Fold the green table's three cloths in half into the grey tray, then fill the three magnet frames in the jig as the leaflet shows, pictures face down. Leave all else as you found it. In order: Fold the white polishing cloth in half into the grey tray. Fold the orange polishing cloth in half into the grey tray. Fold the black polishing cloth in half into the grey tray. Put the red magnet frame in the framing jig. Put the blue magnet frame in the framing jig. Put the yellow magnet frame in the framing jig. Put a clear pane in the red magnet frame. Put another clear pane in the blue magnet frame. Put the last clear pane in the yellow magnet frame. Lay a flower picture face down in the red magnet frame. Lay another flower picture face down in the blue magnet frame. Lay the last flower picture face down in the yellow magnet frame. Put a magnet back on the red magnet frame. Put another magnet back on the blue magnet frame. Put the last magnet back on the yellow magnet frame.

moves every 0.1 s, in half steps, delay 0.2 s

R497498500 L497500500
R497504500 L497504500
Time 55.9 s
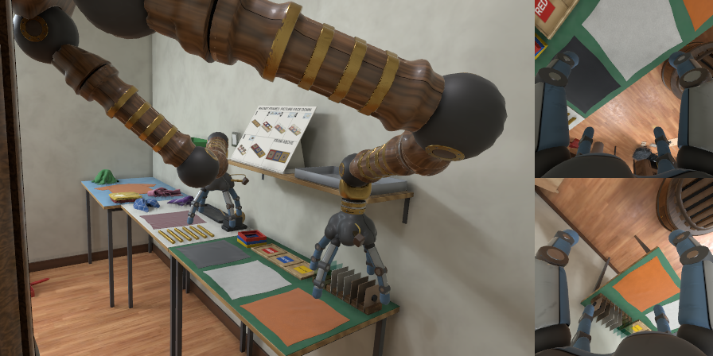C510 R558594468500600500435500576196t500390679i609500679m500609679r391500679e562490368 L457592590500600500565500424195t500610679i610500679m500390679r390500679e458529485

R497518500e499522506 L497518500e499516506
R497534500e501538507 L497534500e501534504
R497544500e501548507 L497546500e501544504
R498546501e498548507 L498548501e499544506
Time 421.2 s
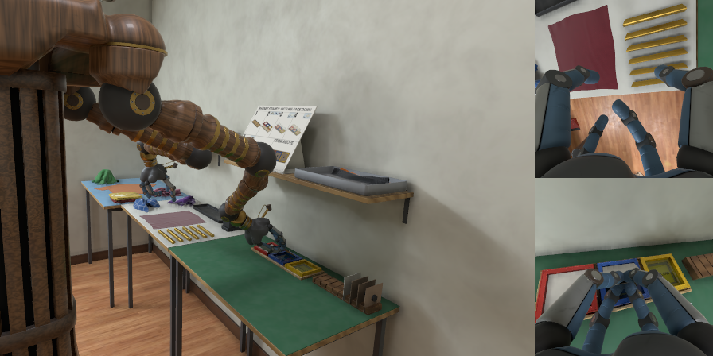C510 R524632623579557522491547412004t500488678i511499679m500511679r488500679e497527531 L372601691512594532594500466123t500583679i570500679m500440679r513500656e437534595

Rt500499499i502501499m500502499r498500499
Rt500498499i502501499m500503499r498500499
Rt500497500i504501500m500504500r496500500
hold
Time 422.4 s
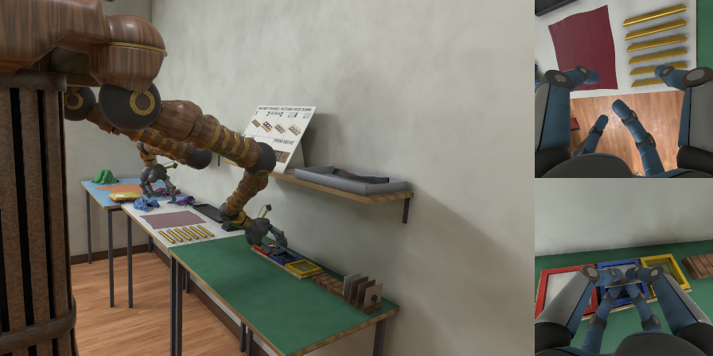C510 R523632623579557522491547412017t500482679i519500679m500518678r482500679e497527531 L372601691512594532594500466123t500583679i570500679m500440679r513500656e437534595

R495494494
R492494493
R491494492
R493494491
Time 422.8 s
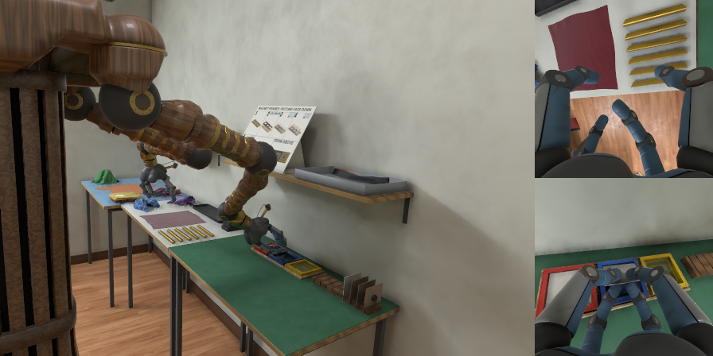C510 R522632622579557522491547412018t500481679i519500679m500518678r482500679e498527530 L372601691512594532594500466123t500583679i570500679m500440679r513500656e437534595

R494498492
R495502494
R494506495
R495508494e491504505
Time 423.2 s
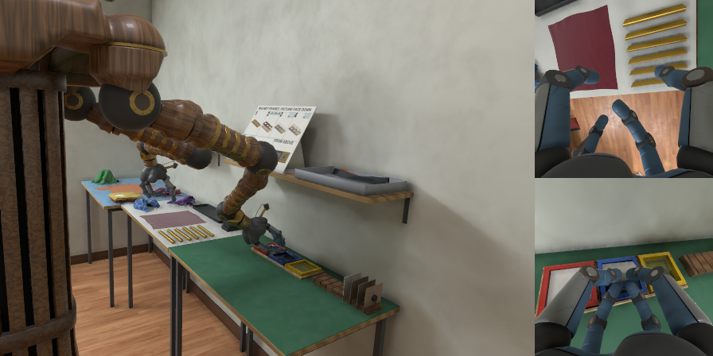C510 R521631621579557522491547412018t500481679i519500679m500518678r482500679e498526530 L372601691512594532594500466123t500583679i570500679m500440679r513500656e437534595

R495508494
R496506495
R495508496
R496508495
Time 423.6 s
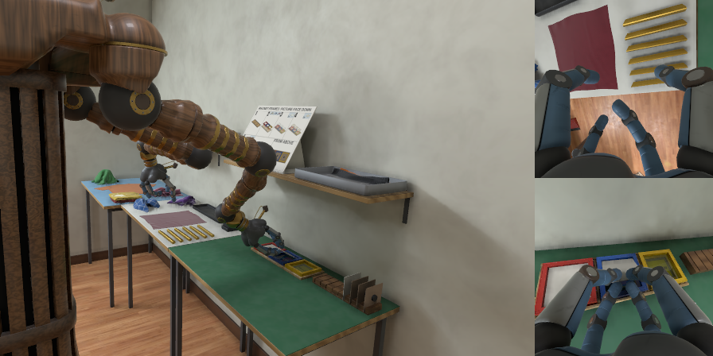C510 R520634621579557522491547412018t500481679i519500679m500518678r482500679e497527531 L372601691512594532594500466123t500583679i570500679m500440679r513500656e437534595

R496506495
R496506495
R496506495
R495506494
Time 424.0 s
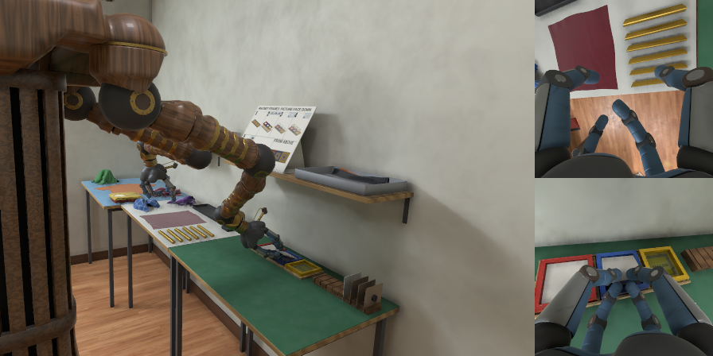C510 R519635620579557522491547412018t500481679i519500679m500518678r482500679e496528531 L372601691512594532594500466123t500583679i570500679m500440679r513500656e437534595

R494502492
R491500492
R494496492
R494496492
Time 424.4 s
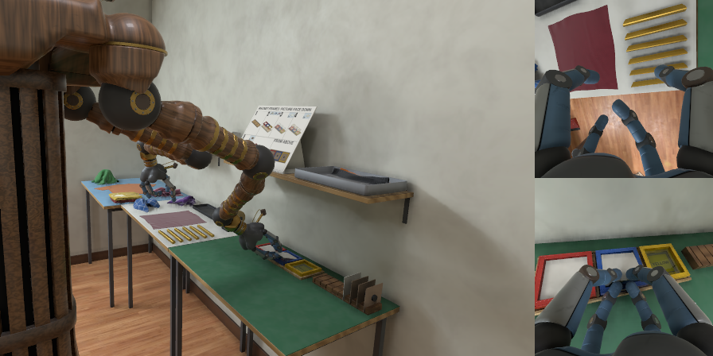C510 R518637619579557522491547412018t500481679i519500679m500518678r482500679e496529531 L372601691512594532594500466123t500583679i570500679m500440679r513500656e437534595

R495496494
hold
R498496497
hold
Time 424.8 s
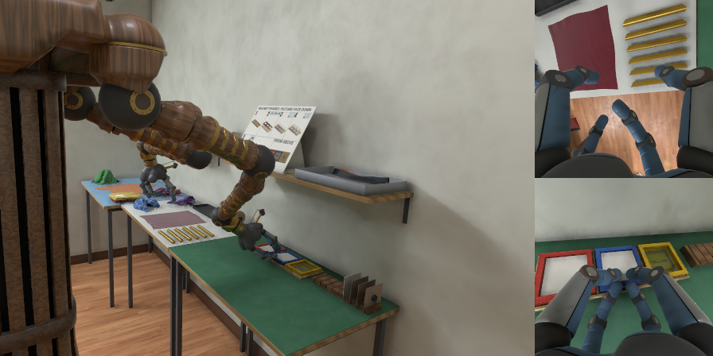C510 R517636618579557522491547412018t500481679i519500679m500518678r482500679e496529530 L372601691512594532594500466123t500583679i570500679m500440679r513500656e437534595

hold
hold
R502498499500500503500
R503496500496500505500
R507494502495500509500
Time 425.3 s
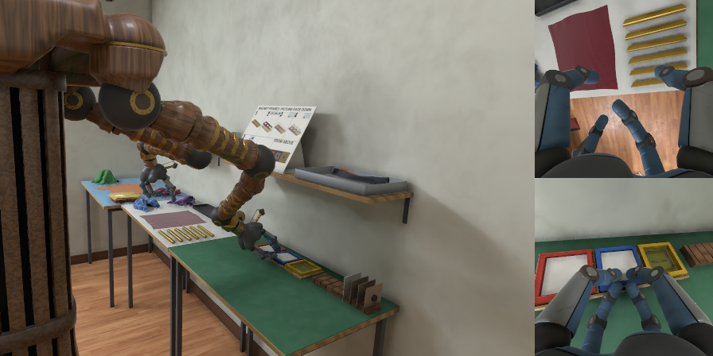C510 R517636618579558522490546412018t500481679i519500679m500518678r482500679e497529530 L372601691512594532594500466123t500583679i570500679m500440679r513500656e437534595

R510492503493500513500
R512492506489500516500
R515494509486500518500
R514496512488500520500
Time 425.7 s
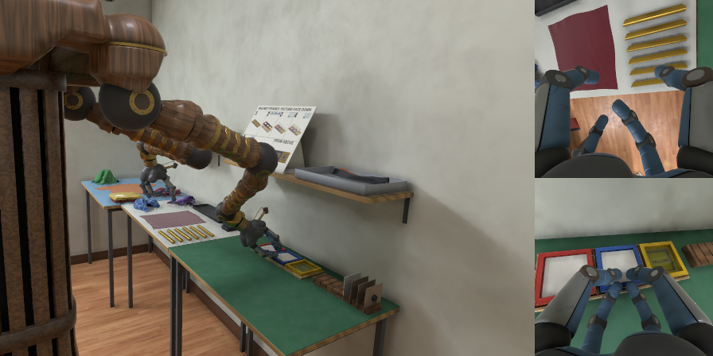C510 R519636619573566518487540409018t500481679i519500679m500518678r482500679e499526529 L372601691512594532594500466123t500583679i570500679m500440679r513500656e437534595

R517500512488500520500
R516502511489500516500
R512504509493498513500
R507504502496498508500
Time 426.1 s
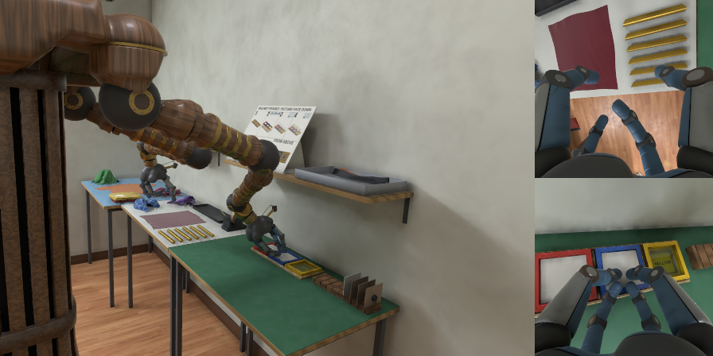C510 R521636622564576511482530406018t500481679i519500679m500518678r482500679e499525529 L372601691512594532594500466123t500583679i570500679m500440679r513500656e437534595

R504504499
R503504500
R502502499500500500500
R500500497
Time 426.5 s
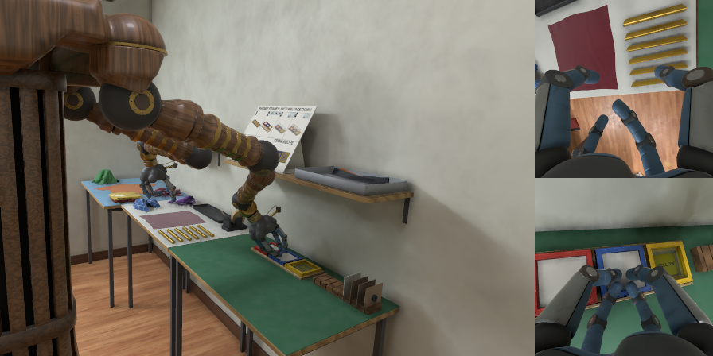C510 R523638623561579510481526405018t500481679i519500679m500518678r482500679e499526530 L372600691512594532594500466123t500583679i570500679m500440679r513500656e437534595

R500500497
R500500497
R503500498
R505500496r498500500
hold
R502502496
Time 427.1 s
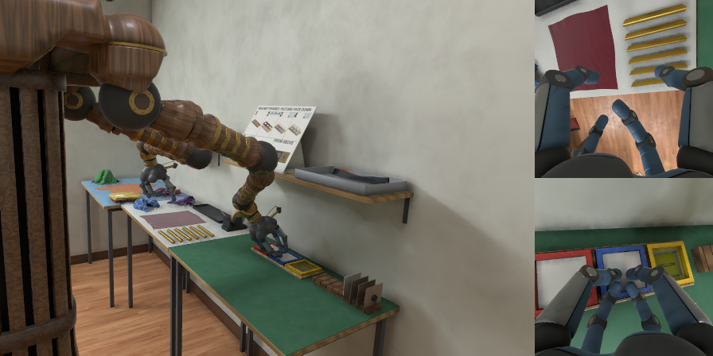C510 R523638623560579510481526405018t500481679i519500679m500518678r483500679e498526530 L372600691512594532594500466123t500583679i570500679m500440679r513500656e437534595

R505502496r497500501
hold
hold
R500500497r496501502
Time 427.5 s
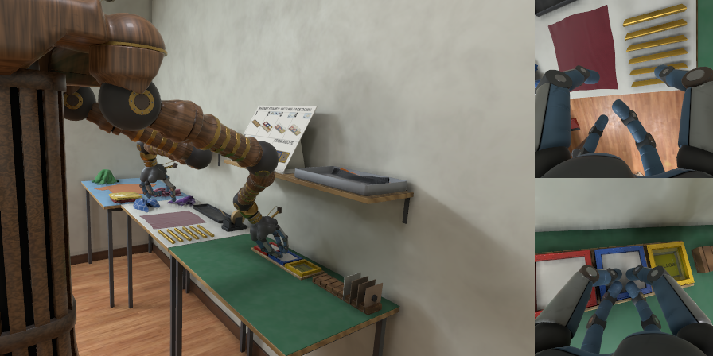C510 R524638623560579510481526405018t500481679i519500679m500518678r483499678e499526529 L372600691512594532594500466123t500583679i570500679m500440679r513500656e437534595

hold
Rr495501502
Rr495501502
Rr495501503
R499492496
R499484493r495502503e502488503
R496472485r498501501
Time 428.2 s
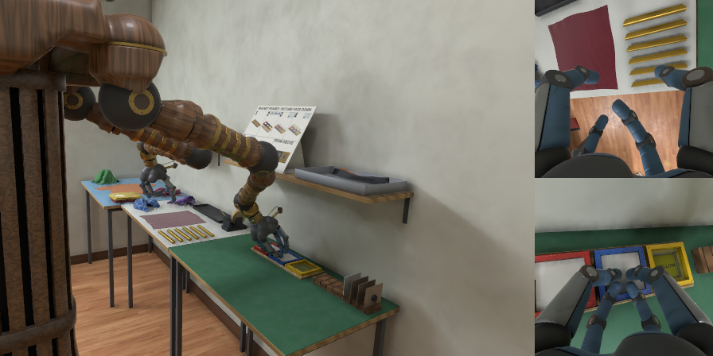C510 R524638623560579510481526405018t500481679i519500679m500518678r480500680e499526529 L372601691512594532594500466123t500583679i570500679m500440679r513500656e437534595

R496464475500502500500r502500499
R501464456506504501500r503499498
R504472444511506501500
R511482439518510501500
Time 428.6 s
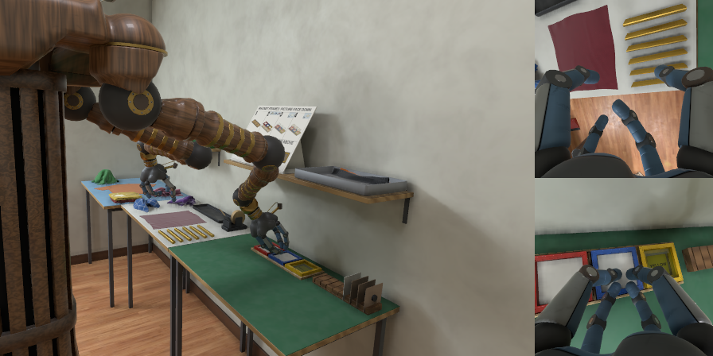C510 R524632618560579511480528406018t500481679i519500679m500518678r480500680e506520525 L372601691512594532594500466123t500583679i570500679m500440679r513500656e437534595

R515490441526514500500
R517494444528516501500
R516496449528516501500e536508442
R516498452528516501500
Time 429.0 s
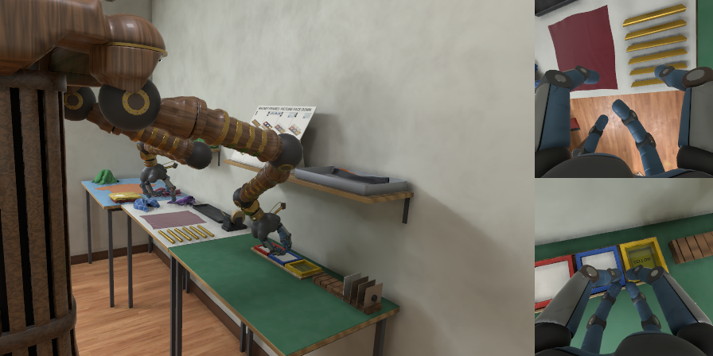C510 R527629606561577519472544415018t500481679i519500679m500518678r481500679e518519510 L372600691512594532594500466123t500583679i570500679m500440679r513500656e437534595

R516498452528516501500
R516500452528516501500
R517500454528516501500
R517500454528514501500
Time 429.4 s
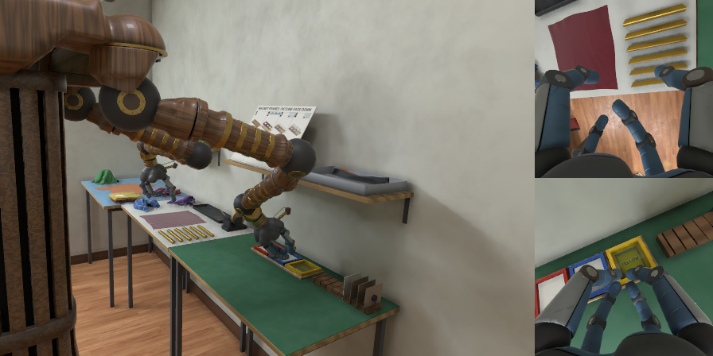C510 R530628597563573527463559428018t500481679i519500679m500518678r481500679e523521500 L372601691512594532594500466123t500583679i570500679m500440679r513500656e437534595

R517500454528514501500
R520500454528516501500
R519502452528516501500
R520502451529514498500
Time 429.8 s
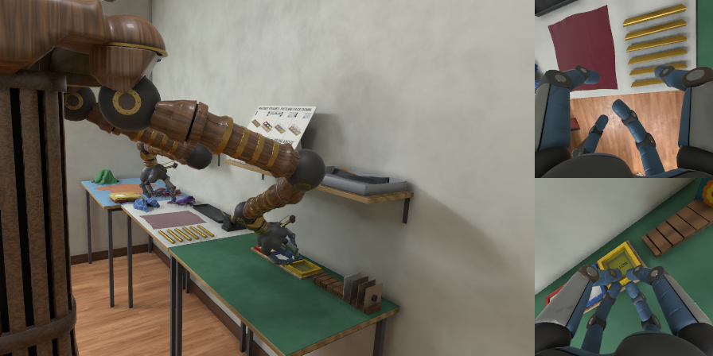C510 R534628588566567535455572447018t500481679i519500679m500518678r481500679e528527485 L372600691512594532594500466123t500583679i570500679m500440679r513500656e437534595

R522502453529514498500
R523504452528516501500
R524504449528516501500
R525504450530514500500
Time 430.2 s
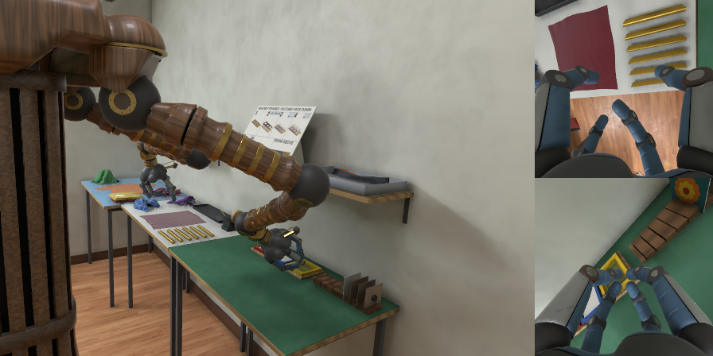C510 R540629576571558541449581473018t500481679i519500679m500518678r481500679e529536466 L372600691512594532594500466123t500583679i570500679m500440679r513500656e437534595

R526504449530514500500
R528504448530516500500
R528506448528516501500e483528442
R530508447528514501500
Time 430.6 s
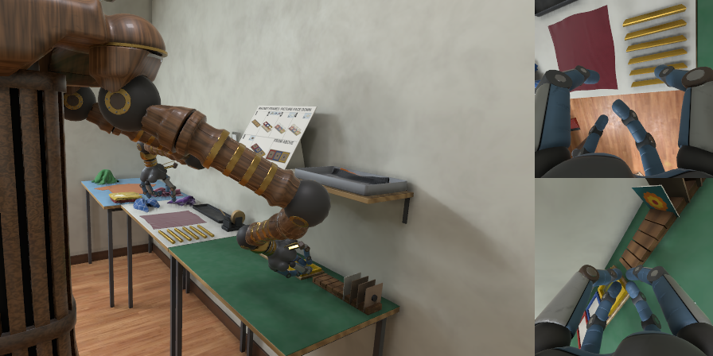C510 R545629567575550544447584495018t500481679i519500679m500518678r481500679e527541453 L372600691512594532594500466123t500583679i570500679m500440679r513500656e437534595

R531506445530514500500
R530508447530516500500
R531506445527516499500
R531506445527516499500
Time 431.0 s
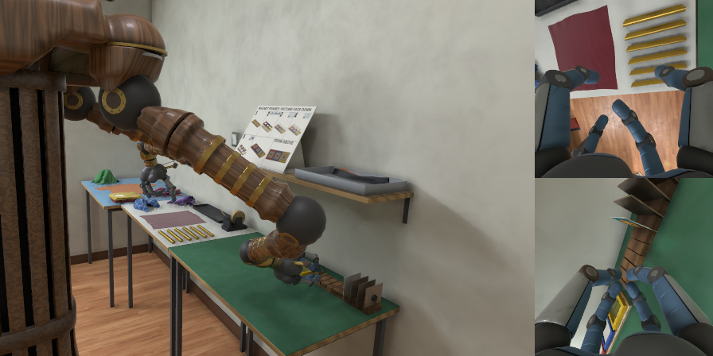C510 R553631554580539545447582523018t500481679i519500679m500518678r481500679e521549436 L372600691512594532594500466123t500583679i570500679m500440679r513500656e437534595

R532508447528516501500
R534508449528514501500
R535508450527514499500
R536510465520510500500
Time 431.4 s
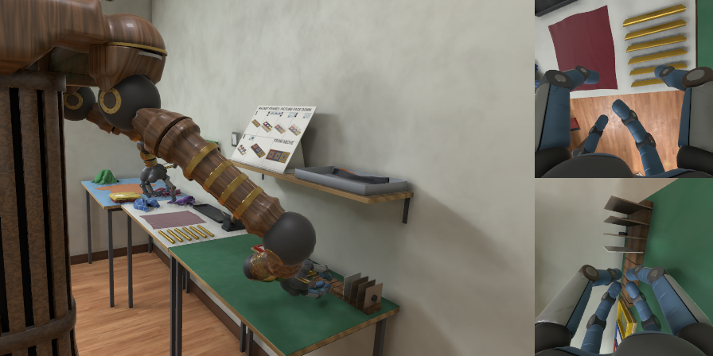C510 R560632543585532543450575543018t500481679i519500679m500518678r481500679e516554427 L372600691512594532594500466123t500583679i570500679m500440679r513500656e437534595

R533510484513506500500
R529504498
R519502508
R516498511
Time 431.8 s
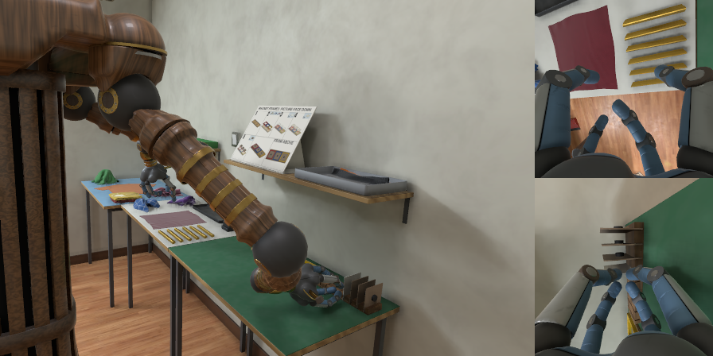C510 R569635537587526541453568556018t500481679i519500679m500518678r481500679e512558422 L373600691511594532594500466123t500583679i570500679m500440679r513500656e437534595

R513496510
R512498509
R509498508
R509498508
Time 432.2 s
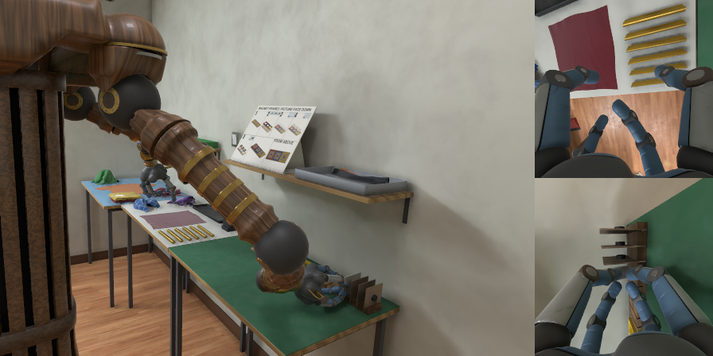C510 R572635540587526541453568556018t500481679i519500679m500518678r481500679e512558424 L372600691511594532594500466123t500583679i570500679m500440679r513500656e437534595

R509498508
R506498505
R505498504
R504498502
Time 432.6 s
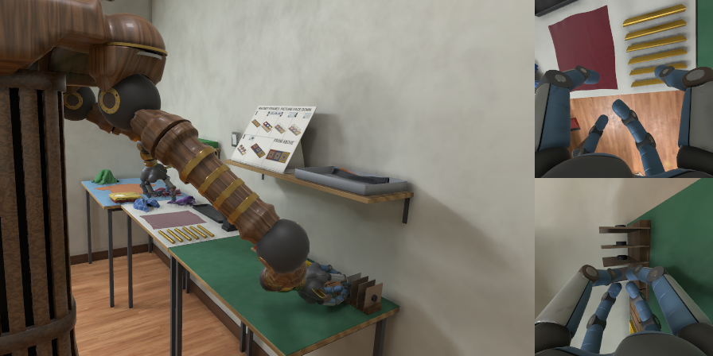C510 R574635541587526541453568556018t500481679i519500679m500518678r481500679e513558426 L373600691511594532594500466123t500583679i570500679m500440679r513500656e437534595

R501498502
hold
hold
hold
hold
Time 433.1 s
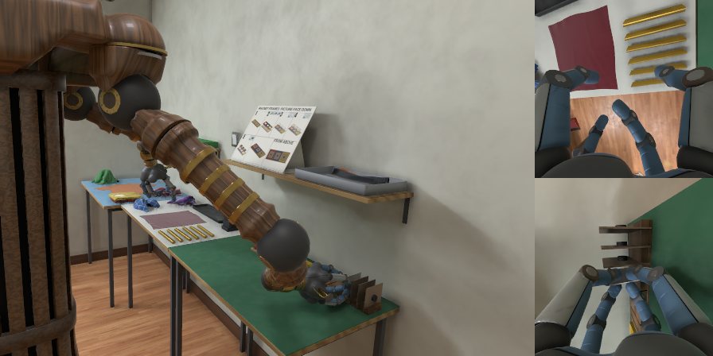C510 R575635542587526541453568556018t500481679i519500679m500518678r481500679e513558427 L372600691511594532594500466123t500583679i570500679m500440679r513500656e437534595

R497496500
R496496501e505498509
hold
R498498501
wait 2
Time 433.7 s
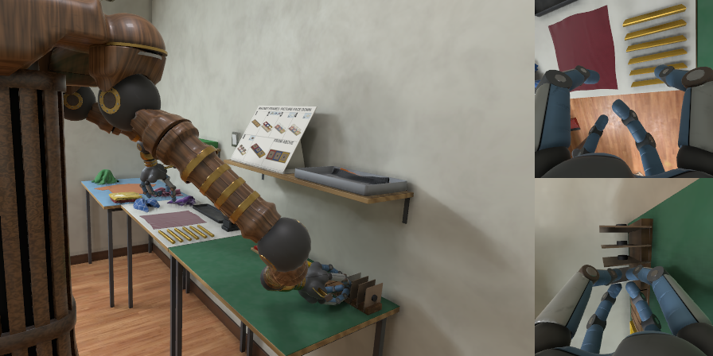C510 R575635542587526541453568556018t500481679i519500679m500518678r481500679e514557427 L372600691511594532594500466123t500583679i570500679m500440679r513500656e437534595

Rt500504500i494500500m500496500r505500500
R499498498500498500500
R499498498500494500500t500505500i494500499m500495500r505500500
R499498498500492500500t500505500i499500499m500495500r506500500
R500498497500490500500t500505500m500495500r501500499
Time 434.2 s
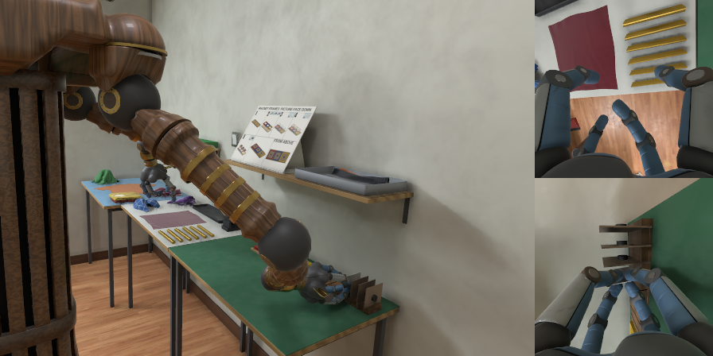C510 R575635542587526543452568555010t500485679i514500680m500515679r485500679e514556426 L372600691511594532594500466123t500583679i570500679m500440679r513500656e437534595

R500498497502488499500t500501500m500495500r500500499
R500498497500488500500t500501499i497500499m500498499r504500498
R500498497500490500500t500506496i491500495m500492495r511500495
R499498498500494500500t500511494i485500492m501486491r517500492
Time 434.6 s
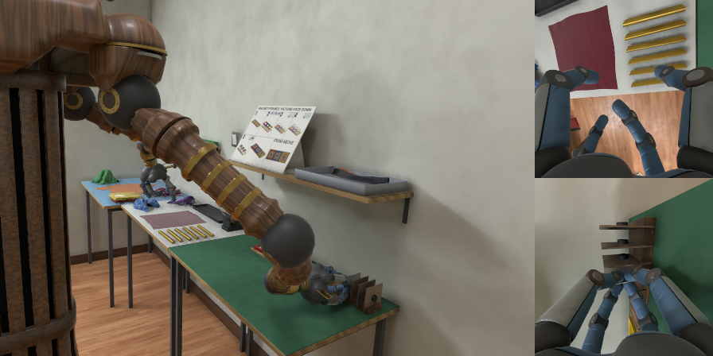C510 R575635542583526550448568551005t500487679i515500679m500512680r486500679e516553424 L372600691511594532594500466123t500583679i570500679m500440679r513500656e437534595

R497498500500496500500t500513492i483500489m500482488r519500489
Rt500512493i484500491
Rr517499490
hold
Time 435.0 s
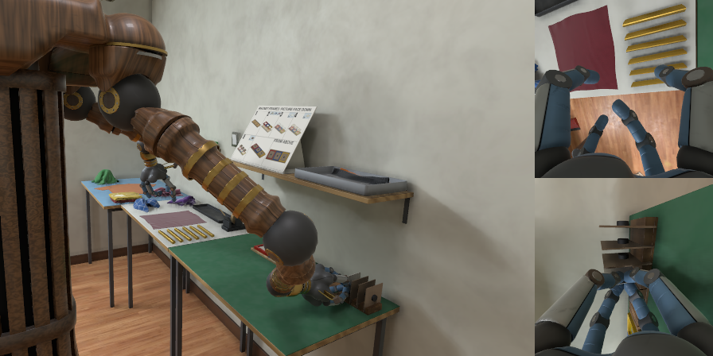C510 R575635542581526553446568549002t500489678i512500678m500511678r489501678e516552423 L372600691511594532594500466123t500583679i570500679m500440679r513500656e437534595

Ri485501491
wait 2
R497488500
R496476498
R493462498
R487452503497498500500
R473454521489496496500
